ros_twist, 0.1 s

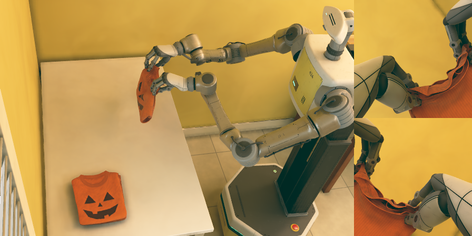R 761 -231 1068, 64 20 -75, 71 23 67, 2, tips 16 37 135, 26 55 136, 2 55 137, -11 48 131. L 750 -88 1069, 66 -9 -74, -73 11 -67, 1, tips 16 -38 135, 26 -53 136, 10 -58 138, -11 -52 132. Base. Camera 1003 1271 2365, -18 -66 -72, -98 14 12

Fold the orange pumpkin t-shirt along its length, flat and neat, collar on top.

right_twist: {linear: {x: -0.013, y: 0.003, z: 0.003}, angular: {x: 0.00, y: 0.00, z: 0.00}}
right_gripper: {position: 0.000}
right_thumb: {thumb_x: 0.000, thumb_y: 0.000, thumb_z: 0.000}
right_index: {index_x: 0.000, index_y: 0.000, index_z: 0.000}
right_middle: {middle_x: 0.000, middle_y: 0.000, middle_z: 0.000}
right_ring: {ring_x: 0.000, ring_y: 0.000, ring_z: 0.000}
left_twist: {linear: {x: -0.013, y: 0.003, z: 0.004}, angular: {x: 0.00, y: 0.00, z: 0.00}}
left_gripper: {position: 0.000}
left_thumb: {thumb_x: 0.000, thumb_y: 0.000, thumb_z: 0.000}
left_index: {index_x: 0.000, index_y: 0.000, index_z: 0.000}
left_middle: {middle_x: 0.000, middle_y: 0.000, middle_z: 0.000}
left_ring: {ring_x: 0.000, ring_y: 0.000, ring_z: 0.000}
cmd_vel: {linear: {x: 0.000, y: 0.000}, angular: {z: 0.00}}
